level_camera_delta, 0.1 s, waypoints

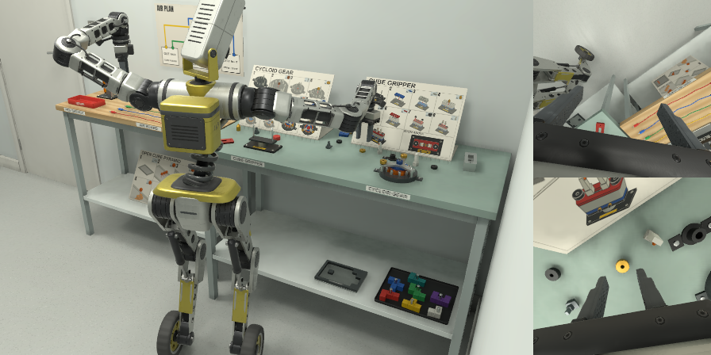R 401 711 1871, 0 100 0, 69 0 -72, 42. L -578 461 1951, 0 100 0, -18 0 98, 110. Base. Camera 778, 0 43 90, 100 0 0

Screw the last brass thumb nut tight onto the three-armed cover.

R500537500500420500500 L500500500500500500500 B500500500
